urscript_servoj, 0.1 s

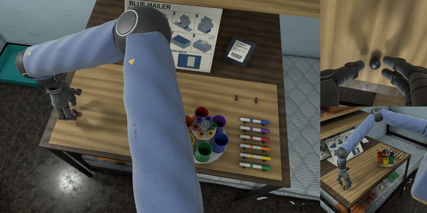R joints 98 -4 -122 84 -58 11 -1, 737 193 833, 0 0 -100, -100 0 0, 38, tips 0 -31 177, 15 29 178, -15 29 178. Torso joints 736. Base. Camera 268 -207 1797, 44 1 -90, 0 -100 -1
servoj([1.7184, -0.0639, -2.1284, 1.4732, -1.0185, 0.1968, -0.0164])
rq_move(191)
set_thumb([0.000, -0.031, 0.177])
set_index([0.015, 0.029, 0.178])
set_middle([-0.015, 0.029, 0.178])
set_torso([0.736])
set_base([0.000, 0.000, 0.0000])

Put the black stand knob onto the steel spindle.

servoj([1.7023, -0.0713, -2.1453, 1.4649, -1.0001, 0.1821, -0.0150])
set_index([0.015, 0.030, 0.178])
set_base([0.000, 0.000, 0.0003])
